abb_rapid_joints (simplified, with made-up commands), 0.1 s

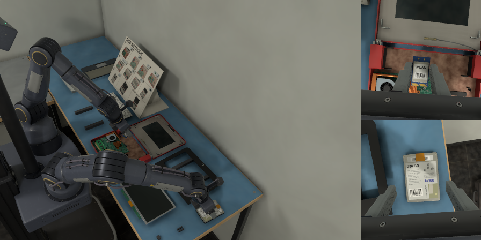R joints 55 34 23 78 -23 41 -26, 502 -553 56, 35 -2 -93, -6 -100 0, 84. L joints -60 40 -20 111 -33 32 71, 411 -41 89, 38 1 -93, 3 -100 0, 29. Torso joints 480. Base. Camera -8 -1016 1160, 44 58 -68, 83 -56 5
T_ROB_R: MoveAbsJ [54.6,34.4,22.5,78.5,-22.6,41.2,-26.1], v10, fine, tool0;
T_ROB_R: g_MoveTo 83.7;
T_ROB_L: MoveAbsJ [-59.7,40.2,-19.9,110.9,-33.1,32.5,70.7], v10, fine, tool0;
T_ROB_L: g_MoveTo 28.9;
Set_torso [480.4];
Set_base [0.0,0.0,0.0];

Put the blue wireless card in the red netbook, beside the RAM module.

T_ROB_L: MoveAbsJ [-68.3,39.1,-21.3,117.8,-33.4,30.9,78.6], v400, fine, tool0;
T_ROB_L: g_MoveTo 22.8;
